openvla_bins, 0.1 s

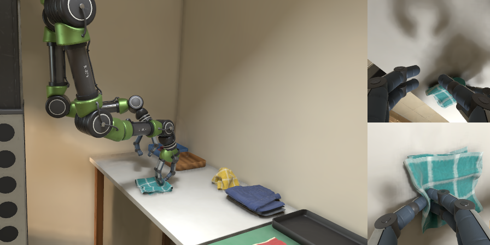R -95 252 1462, -29 95 7, -84 -22 -50, 0, tips 0 -10 147, 12 5 148, -12 6 147. L -183 144 1565, -10 99 3, 98 10 -19, 28, tips 0 23 145, 12 -22 146, -12 -22 146. Base. Camera 1376, 6 -98 -20

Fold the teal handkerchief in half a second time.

129 128 129 128 128 128 0 128 128 128 128 128 128 128 128 128 128 128 128 128 128 128 56 128 128 128 128 128 128 128 128 128 128 128 128
